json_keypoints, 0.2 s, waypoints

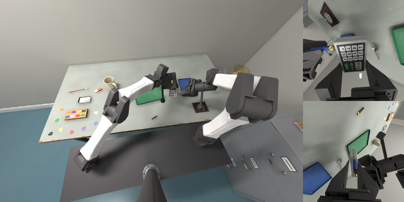R 357 -290 151, 46 63 -63, 12 66 74, 24. L 439 -257 132, 29 -77 -57, 47 63 -62, 65. Camera 19 -12 729, 49 -9 -87, -18 -98 0
{"right": {"points": [301.8, -365.1, 226.4, 354.9, -304.7, 134.6, 360.1, -275.4, 167.6]}, "left": {"points": [404.1, -164.2, 200.4, 458.3, -229.9, 105.9, 418.8, -283.3, 158.2]}}

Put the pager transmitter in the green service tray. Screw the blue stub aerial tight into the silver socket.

{"right": {"points": [303.6, -364.8, 228.8, 366.3, -307.5, 141.1, 354.2, -272.9, 166.3]}, "left": {"points": [403.9, -164.3, 200.4, 455.9, -233.1, 108.9, 421.2, -280.2, 155.1]}}
